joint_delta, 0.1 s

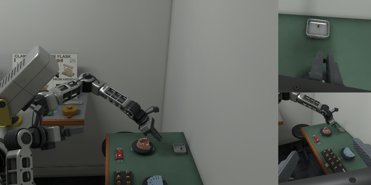R joints 68 40 -12 140 -82 83 2, 296 -68 366, 36 85 -39, 90 -20 38, 110. L joints 100 62 -112 90 -113 42 42, 603 371 83, 67 1 -74, 1 -100 0, 8. Torso joints 379. Camera 647 -926 975, -11 89 -44, 99 14 4

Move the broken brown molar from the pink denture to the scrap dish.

R493501502503498498498500 L455430513356560436425492 T502
